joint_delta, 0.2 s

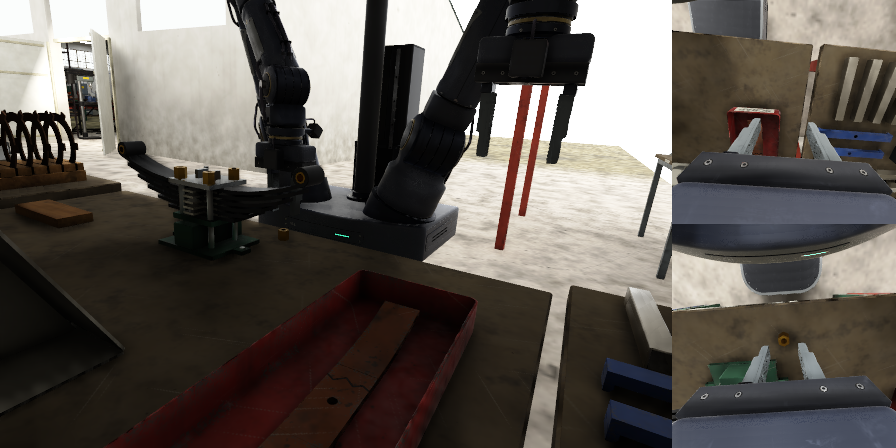R joints -39 31 3 118 -23 47 59, 310 3 68, 0 0 -100, -2 100 0, 40. L joints 31 7 13 88 -21 79 -14, 392 415 222, 0 0 -100, -1 100 0, 66. Torso joints 443. Base. Camera 914 484 258, -82 -49 -28, -53 85 5

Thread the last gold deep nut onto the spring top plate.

R500518494505492478506492
